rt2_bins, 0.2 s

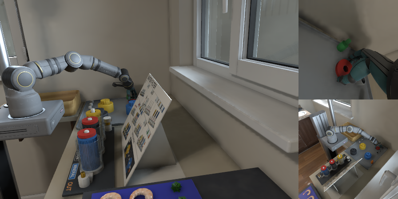R 551 410 16, 0 0 -100, 50 87 0, 51, tips 12 6 105, 18 69 106, 4 70 105. Base. Camera 484 -1009 449, 12 95 -29, 99 -14 -5

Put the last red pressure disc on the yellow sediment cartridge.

0 122 109 142 128 128 123 144 128 129 127 128 127 127 128 127 128 128 128 128
